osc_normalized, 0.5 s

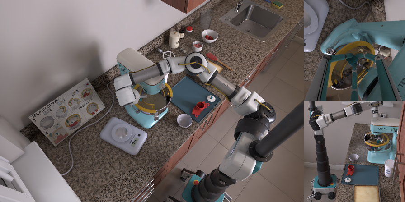R 644 -71 257, 21 -55 -81, 1 -82 57, 10, tips 0 -11 198, 8 6 199, -12 7 200. Base. Camera 156 485 1296, 32 -46 -83, -82 -57 0

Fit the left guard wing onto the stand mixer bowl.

[0.000, 0.000, 0.000, 0.000, 0.000, 0.000, 0.72, 0.000, -0.084, 0.012, 0.069, 0.049, 0.008, -0.081, 0.059, 0.021, 0.000, 0.000, 0.000]
